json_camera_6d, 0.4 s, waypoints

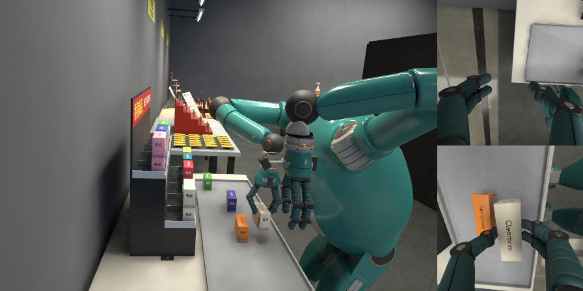R 148 223 1200, -14 97 19, 98 11 17, 32, tips 0 -24 146, 12 24 147, -12 25 147. L 159 151 761, -6 98 21, -11 -22 97, 62, tips 0 40 145, 12 -39 146, -12 -39 146. Base. Camera 1293, 6 -97 -21
{"right": {"position": [0.148, 0.223, 1.200], "rotation": [-0.142, -0.209, 0.968, 0.980, 0.107, 0.167], "gripper": 0.032, "thumb": [0.000, -0.024, 0.146], "index": [0.012, 0.024, 0.147], "middle": [-0.012, 0.025, 0.147]}, "left": {"position": [0.159, 0.151, 0.761], "rotation": [-0.993, -0.031, -0.118, -0.108, -0.217, 0.970], "gripper": 0.062, "thumb": [0.000, 0.040, 0.145], "index": [0.012, -0.039, 0.146], "middle": [-0.012, -0.039, 0.146]}, "base": [0.000, 0.000, 0.000]}

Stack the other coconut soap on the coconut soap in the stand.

{"right": {"position": [0.103, 0.137, 1.235], "rotation": [0.315, -0.181, 0.932, 0.941, 0.189, -0.281], "gripper": 0.017, "thumb": [0.000, -0.015, 0.143], "index": [0.012, 0.015, 0.145], "middle": [-0.012, 0.018, 0.145]}, "left": {"position": [0.159, 0.151, 0.761], "rotation": [-0.993, -0.031, -0.118, -0.108, -0.217, 0.970], "gripper": 0.062, "thumb": [0.000, 0.040, 0.146], "index": [0.012, -0.038, 0.146], "middle": [-0.012, -0.038, 0.146]}, "base": [0.000, 0.000, 0.000]}
